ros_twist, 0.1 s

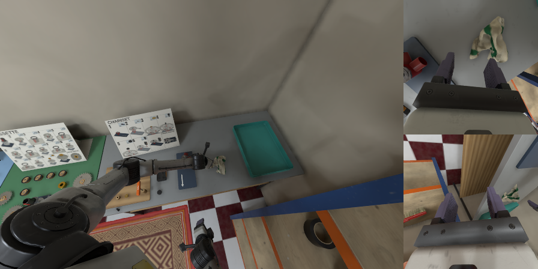R 205 18 90, 41 23 -88, 34 86 39, 60. L 510 208 120, 51 -1 -86, 5 -100 4, 60. Base. Head 35 57. Camera 217 40 949, 44 31 -84, 58 -81 0

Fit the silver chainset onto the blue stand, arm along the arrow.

right_twist: {linear: {x: 0.000, y: 0.000, z: 0.000}, angular: {x: 0.00, y: 0.00, z: 0.00}}
right_gripper: {position: 0.060}
left_twist: {linear: {x: -0.131, y: 0.192, z: 0.037}, angular: {x: 0.20, y: 0.08, z: 0.04}}
left_gripper: {position: 0.060}
cmd_vel: {linear: {x: 0.000, y: 0.000}, angular: {z: 0.00}}
head: {pan: 0.00, tilt: 0.00}
